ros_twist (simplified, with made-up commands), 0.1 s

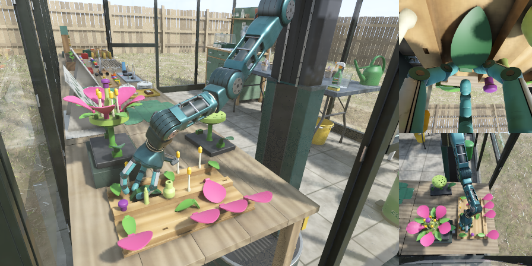R 657 52 41, 48 0 -88, 47 85 25, 27, tips 0 -21 152, 20 11 152, -19 11 153. Base. Camera 847 646 509, -53 -74 -41, -83 56 4

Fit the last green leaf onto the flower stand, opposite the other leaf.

twist: {linear: {x: 0.000, y: 0.000, z: 0.000}, angular: {x: 0.00, y: 0.00, z: 0.00}}
gripper: {position: 0.019}
thumb: {thumb_x: 0.000, thumb_y: 0.018, thumb_z: 0.000}
index: {index_x: -0.009, index_y: -0.005, index_z: 0.000}
middle: {middle_x: 0.012, middle_y: -0.007, middle_z: 0.000}
cmd_vel: {linear: {x: 0.000, y: 0.000}, angular: {z: 0.00}}
